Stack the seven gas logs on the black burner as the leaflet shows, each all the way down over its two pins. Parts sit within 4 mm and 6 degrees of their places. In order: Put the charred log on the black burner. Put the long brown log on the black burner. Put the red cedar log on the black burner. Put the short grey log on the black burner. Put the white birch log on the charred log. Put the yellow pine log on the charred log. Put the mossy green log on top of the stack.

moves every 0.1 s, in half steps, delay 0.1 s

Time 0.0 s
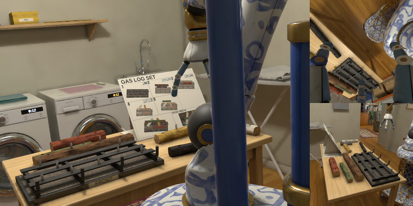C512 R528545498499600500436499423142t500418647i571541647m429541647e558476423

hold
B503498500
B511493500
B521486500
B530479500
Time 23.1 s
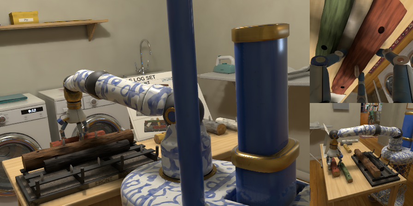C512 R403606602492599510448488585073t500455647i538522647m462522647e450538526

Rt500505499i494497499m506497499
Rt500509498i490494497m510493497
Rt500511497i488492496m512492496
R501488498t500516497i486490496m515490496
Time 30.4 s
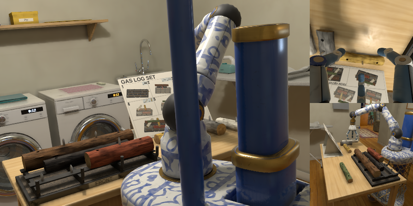C512 R526580594497600500403497477087t500448646i545526646m455526647e552495518

R573506576502466497500
R573510576502468497500
R566512571502470497500
R550518556501480498500
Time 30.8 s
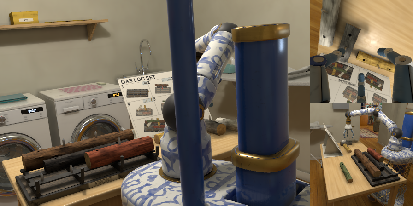C512 R543583612498600499413498451087t500448646i545526646m455526647e556512532

R535522537501492498500
R520514517
hold
R502498501
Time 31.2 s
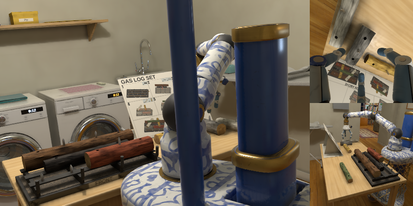C512 R547586616499600499415499448087t500448646i545526646m455526647e555518536

hold
hold
R498520499500498500500
R497542498
R498556499e505512503
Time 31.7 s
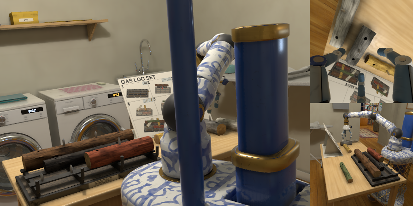C512 R547587616499600500415499448087t500448646i545526646m455526647e555518536

R498560499
R498556499
R501548498
R501540498
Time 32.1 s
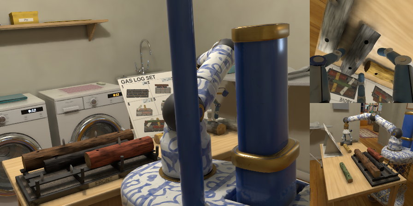C512 R547600616499600500415499448087t500448646i545526646m455526647e556522537

R500534500
R499520502501498498500
hold
R500498500500500500500
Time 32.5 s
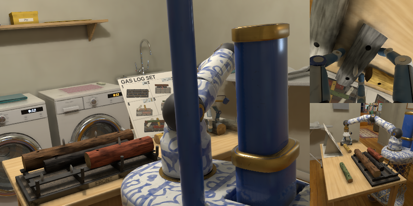C512 R547607616499600500415499447087t500448646i545526646m455526647e557525538

hold
R500500500
Rt500503500i497499500m502499500
Rt500508500i493496500m507496500
Rt500512500i489494500m510494500
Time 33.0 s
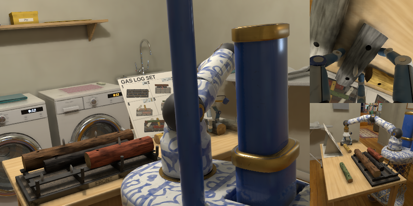C512 R547607616499600500415499447087t500449646i545526646m456526647e557525538

Rt500512500i490494500m510494500
Rt500501500i498499500m502499500
Rt500504499i496497499m505497499
Rt500509497i491493497m509493497
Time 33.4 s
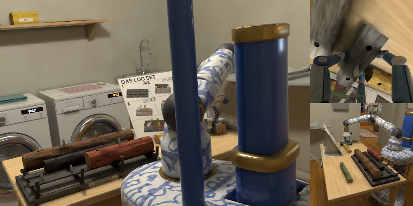C512 R547607616499600500415499447070t500456647i536522647m464522647e557525538

Rt500511497i490492497m510492497
R500496500t500515497i488491497m511491497
R500478500i491491498m509491498
R498458496i493491498
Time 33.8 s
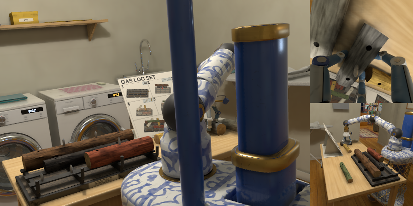C512 R547606616499600500415499447061t500457646i530520645m469521645e557525538

R487436487500496500500t500514498i495490498m506490498
R475420477500492500500
R457424460500486500500i496490498m505489498
R440440445500480500500
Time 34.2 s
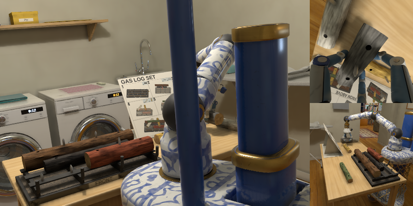C512 R542591611500600500418500442061t500457647i530519645m470520646e557514532

R431458434500476500500e497438457
R424470427497474501500t500515497i496490498m503490498e494444458
R420478425497472501500e493452462
R420486425497472501500i497490498m503489498e492458464
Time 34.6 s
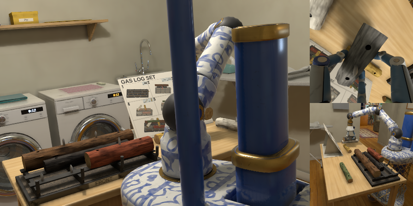C512 R528584598500600500429501430061t500456647i530519645m470519646e556505525

R420488425499470502500e489464469
R420488425498470503500e488468471
R422486426496470502500i491493497m509493497
R421486427497468501500
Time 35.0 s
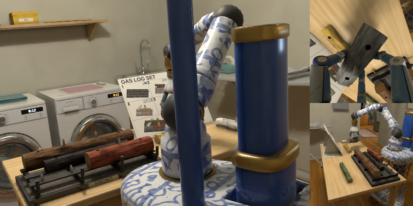C512 R511581582500600500446500416061t500456647i530519645m469519646e554496517

R419486426499468502500
R420488425499468502500
R420488425499466502500
R420486425497466501500i494491498m506491498
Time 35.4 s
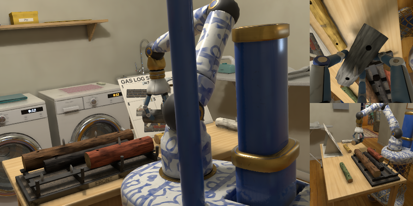C512 R494579566500600501468501405058t500457647i528520645m472520645e550490513

R420486425497468501500
R419488426499468502500
R417488425499468502500i495490498m505491498
R419486426497468501500
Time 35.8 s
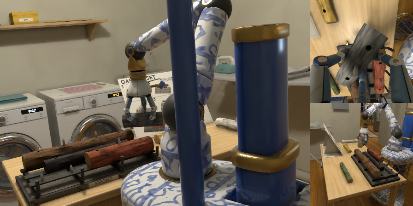C512 R477576550500600500492501400058t500457647i528520645m472520645e545486512

R420486425497468501500
R420486425498468503500
R420486425498468503500
R419486426499470502500i495490498m504490498
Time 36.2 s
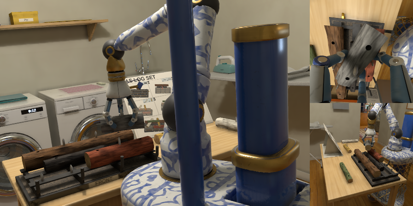C512 R460573534500600500515500401058t500457647i528520645m472520645e536484514

R417486425499472502500
R418486424499472502500
R420486425499474502500
R419486426499474502500
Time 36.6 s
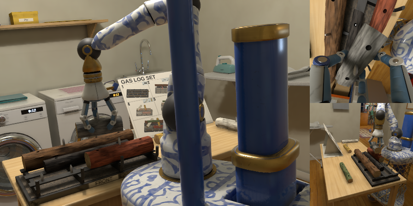C512 R443571517501600500536500407058t500457647i528520645m472519645e522482515

R419490426499476502500i496490498m504490498
R420494425499478502500
R422506426499486502500
R426524431499494502500
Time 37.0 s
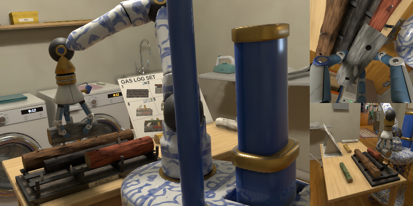C512 R426569501501600500551499414058t500457647i528520645m472519645e505482516

R440548445
R458564461i497489498m503490498
R480560480
R493546493
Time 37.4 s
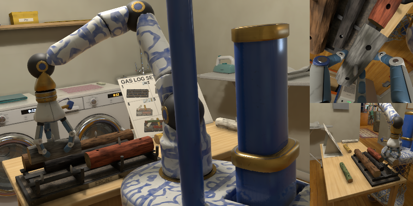C512 R415581491502600500552499415058t500457647i528519645m472519645e487487517

R498524499
hold
hold
hold
R503502499e502494494
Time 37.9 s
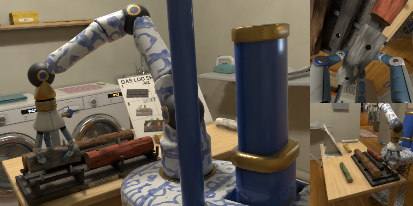C512 R415585490501600500552499415058t500456647i528519645m472519645e484489518

R504508498502498501500i498489498m502490498
R504512498
R501514498
R500514500
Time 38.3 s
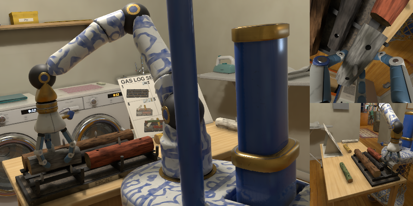C512 R415587490500600500553500415059t500456647i528519645m472519645e483489517

R500516500
R500518500
R500520500m501490499
R501518498
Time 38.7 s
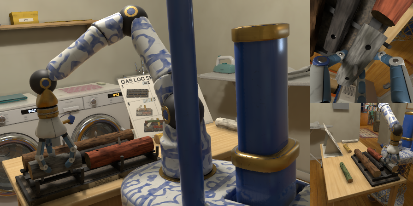C512 R415591490500600500553500415059t500456647i528519645m472519645e481490518

R503514499
R500506500
hold
R500500500
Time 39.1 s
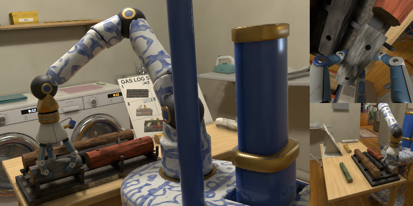C512 R415594490500600500553500415059t500456647i528519645m471519646e480491519

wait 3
Rt500508499i499495499m501496499
R502498501t500501500i500500501m501500500
R502496501t500499500i501500500m499500500
R500492500t500499500i502501500m498500500
R500470500t500498500i502501500m497500500
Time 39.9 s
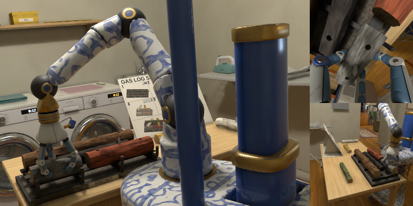C512 R416594490500600500553500415061t500454647i529520646m471520646e480491519

R503446502500502500500t500498500i503501500m497501500
R520426513500506500500t500493499i511505500m487506500e552464479
R538418527500510500500t500495500i511504501m489505501
R560434544500516500500t500498500i510503501
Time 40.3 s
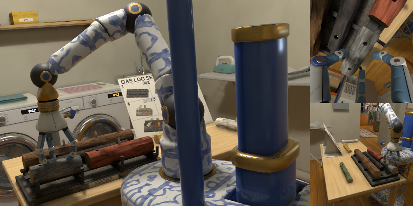C512 R418581492500600500550501414074t500449647i535523646m464523646e491484515

R576458559498520499500t500502500m496501500
R586480565498520499500
R588496566499522497500
R591504566499522497500t500501500
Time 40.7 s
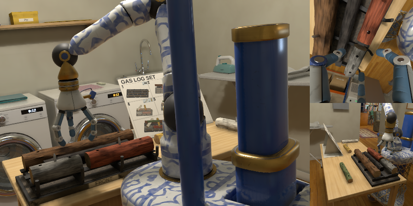C512 R432573502499600500539501408082t500450647i542524647m458525647e508479512

R592506567499524497500
R592506567501524498500
R590508568501526498500
R591508569499526497500
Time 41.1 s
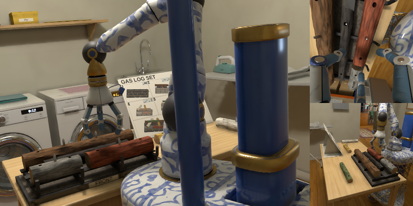C512 R451574517499600500523500403082t500450647i542524647m457525646e527480510

R590508568499526497500
R592508567501528498500
R592506567501528498500e564518482
R590506568501528498500e556520484
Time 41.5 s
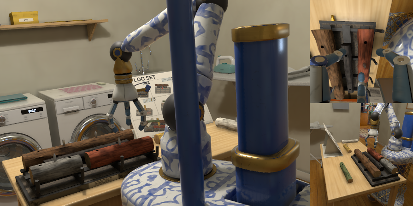C512 R471576531499600500503500400082t500450647i542524647m457525646e543483507

R589508569501528498500
R590506568501528498500
R592506567501528498500
R592508567501528498500
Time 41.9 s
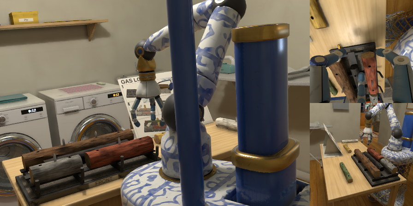C512 R490577546499600499482499402082t500451647i542524647m457525646e554487503

R590508568501528498500
R591506569501528498500
R591506569501528498500
R590508568501528498500
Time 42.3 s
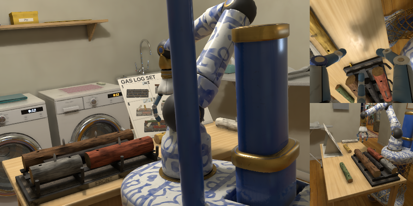C512 R509578560498600499462499407082t500451647i542524647m457525646e560491502

R590508568502528497500
R590508568501528498500
R591508566501526498500
R592508567501526498500
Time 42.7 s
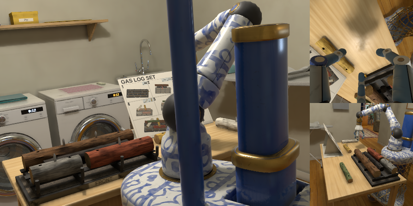C512 R528580575498600499444498417082t500451647i542524647m457525646e565496505

R590508568501524498500
R590508568502524497500
R591508569502524497500
R590508568501522498500
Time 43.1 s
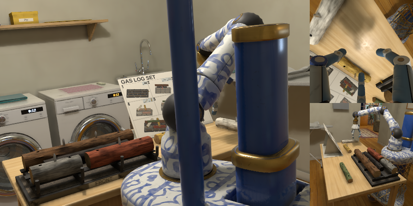C512 R547581589498600499430498429082t500451647i542524647m457525646e568504512

R590510568501522498500
R588512566502520497500
R581516562500518496500
R564522548500512496500
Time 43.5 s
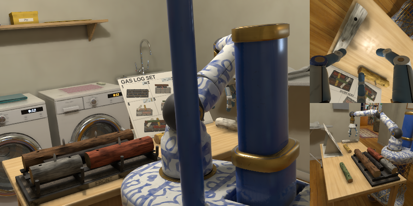C512 R569583605498600500418498442082t500451647i542524647m457525646e567519526

R543526533502506497500
R522518517
hold
R502502501
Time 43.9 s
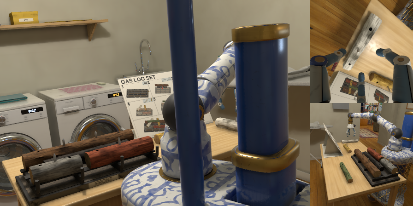C512 R577587611499600500416499446082t500451647i542524647m457525646e565524531

hold
hold
hold
R496520500t500502500i498499500m502499500
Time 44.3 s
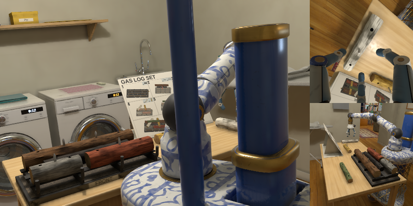C512 R577587612499600500416499446082t500451647i542524647m457525646e565524531

R494542498t500506499i493496499m507496499
R496556500t500501500i498499500m502499500
R498558499t500506499i493496499m507496499
R500554500t500499500i502501500m498501500
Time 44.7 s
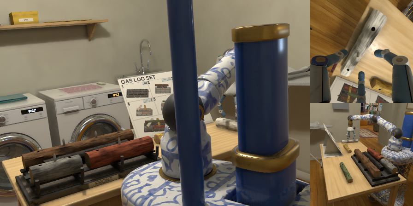C512 R576598611499600500416499446074t500454646i538522646m461522646e567528531

R500546500500500500500
R498540499m497502501
R500534500
R500520500i501501500
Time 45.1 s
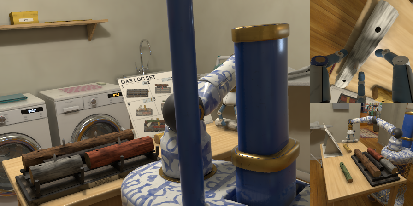C512 R576606611499600500416499446076t500454646i540523646m460523646e568531531

hold
hold
hold
R500500500t500505500i495497500m505497500
Rt500511500i490494500m510494500
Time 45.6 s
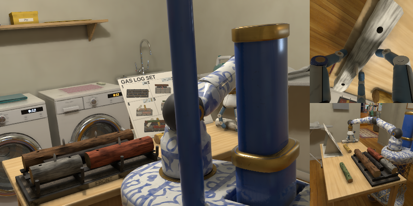C512 R576608611499600500416499446075t500454646i540523646m461523647e569532531

Rt500512500i490494500m510494500
Rt500501500i499499500m501499500
Rt500501499i497498499m503498499
Rt500505499i494496498m506496498
Rt500508498i491494497m509494497
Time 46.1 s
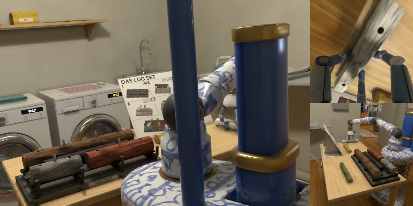C512 R576608611499600500416499446061t500460646i533519646m467519647e569532531

Ri493495498
R500488500t500511498i492494498m508494498
R500468500i494494499e492480502
R492444495500502500500i493494498m507494498
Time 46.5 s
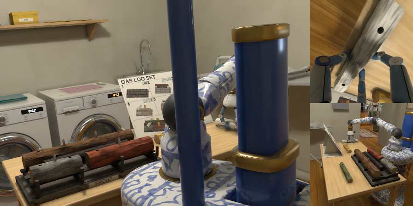C512 R576608611499600500416499446053t500462646i527518645m473518645e569532531

R477424488m506493498
R459420476500504500500
R437430462499504502500
R422448452499506502500i496493498m504493498
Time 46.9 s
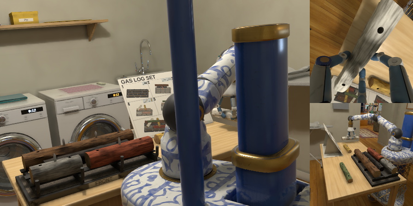C512 R571593609499600500415500447050t500462647i525518645m475518645e567522527

R410464447499506502500
R406476446497506501500
R404482445497508501500
R403486444499508502500e477446469
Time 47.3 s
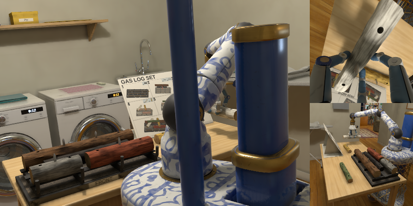C512 R553585598500600500413500451050t500462647i525517645m475518645e566508518

R404486443499508502500
R404484443499508502500
R404486443499508502500i497492498m503492498
R403486444499508502500
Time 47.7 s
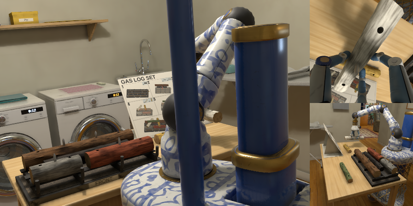C512 R532582585500600500410500456050t500462647i525517645m475518645e561497512

R403486444499508502500
R403486444499508502500
R404486445499508502500e454464487
R403484444498510503500
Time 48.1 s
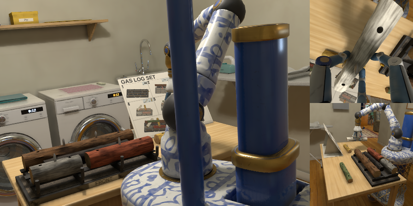C512 R512579573500600500407500462050t500462647i525517645m475517645e553489508

R403484444498510503500
R404486445499508502500
R403486444499508502500i498493499m502492499
R403484444499508502500
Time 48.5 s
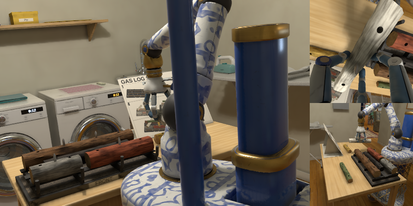C512 R491576561500600500405500469050t500462647i525517645m475517645e542482506

R403484444499508502500
R403486444499508502500
R403486444499508502500
R403484444499508502500
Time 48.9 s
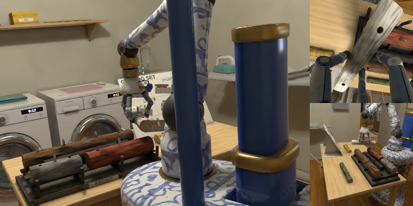C512 R471574549500600500403500475050t500462647i525517645m474517646e530478505

R403484444499508502500
R403486444499508502500e441496503
R403486444501508503500
R401484443501508503500
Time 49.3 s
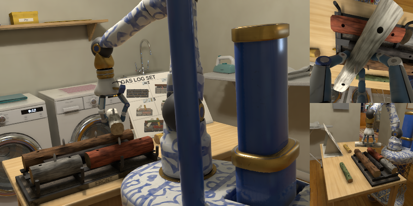C512 R447571535501600499402501482050t500462647i525517645m474517646e514476505

R404484445499508502500i499492499m501492498
R404488445499508502500
R404492445499506502500
R406498446501506503500i495495498m505495498
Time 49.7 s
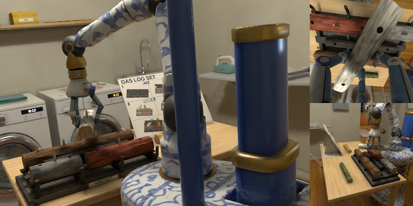C512 R427568523501600499401501488050t500461647i526516646m474516645e500480511

R416510450501506503500e429522514
R435522460e441522510
R460530477e462518511
R482526491e480512509
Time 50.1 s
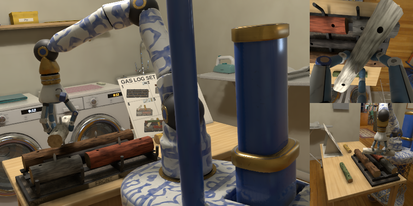C512 R412570514501600500400501491050t500462647i525517645m475517645e489484513

R495512497499500502500
hold
R502498501
hold
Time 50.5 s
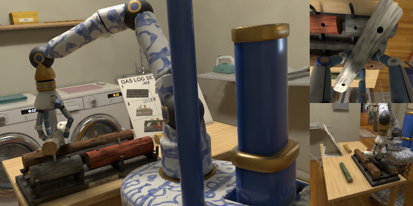C512 R409574512500600499400500491050t500462647i525517645m475517645e487485515

hold
R501502498
R501506498498500499500
R501510498
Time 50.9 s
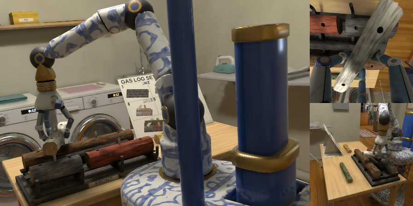C512 R409575512500600499400500491050t500462647i525517645m475517645e487485515

R500514500
R500516500
R500518500e496510514
R500520500e497514519
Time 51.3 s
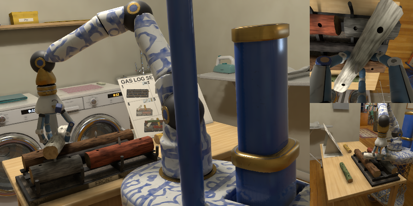C512 R409578512500600498400500491050t500462647i525517645m475517645e486487516

R500520500e496514517
R500518500
R500514500
hold
